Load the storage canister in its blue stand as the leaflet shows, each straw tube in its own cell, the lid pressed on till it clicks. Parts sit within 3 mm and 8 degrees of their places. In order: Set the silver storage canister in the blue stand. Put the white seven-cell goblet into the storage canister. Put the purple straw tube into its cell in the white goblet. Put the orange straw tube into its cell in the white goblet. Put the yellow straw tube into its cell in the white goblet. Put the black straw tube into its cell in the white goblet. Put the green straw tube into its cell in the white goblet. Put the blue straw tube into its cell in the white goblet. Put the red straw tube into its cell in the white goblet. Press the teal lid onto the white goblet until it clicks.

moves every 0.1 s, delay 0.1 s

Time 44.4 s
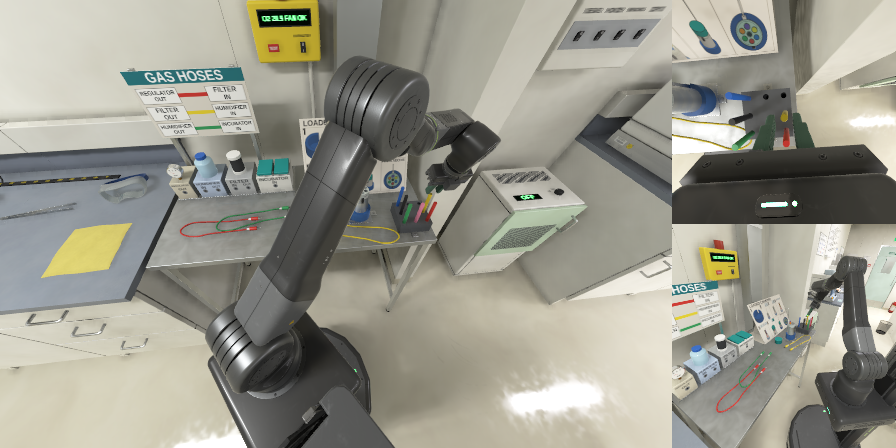C551 R579630389496594534599500511024e511534322

R498508500
R499505500
hold
hold
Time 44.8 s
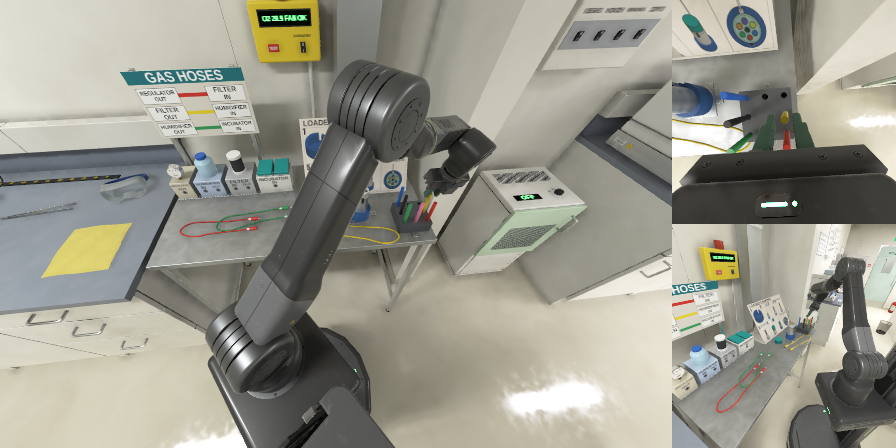C551 R579634389496594534599500511024e512535323

R499499500500500500476
hold
hold
hold
hold
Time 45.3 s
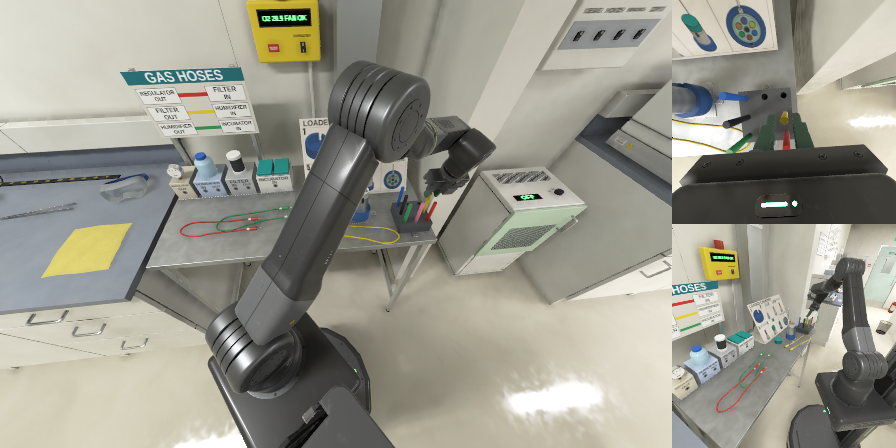C551 R579634389496594534599500511013e512535323

hold
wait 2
R498487499
R498472499
R499457499
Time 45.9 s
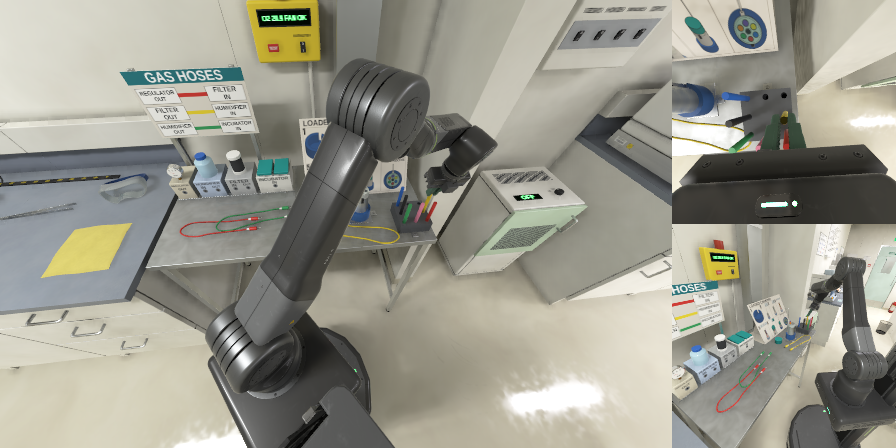C551 R579631389496594534599500511010e512534323

R497451500
R487451502
R474457504
R460469506
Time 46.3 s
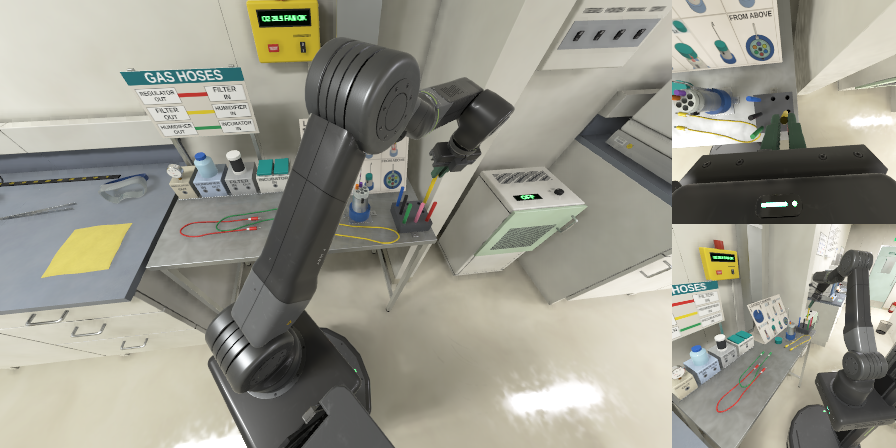C551 R576611389496594534599500511010e506528319

R451481508
R447487509
R447489508
R447489508
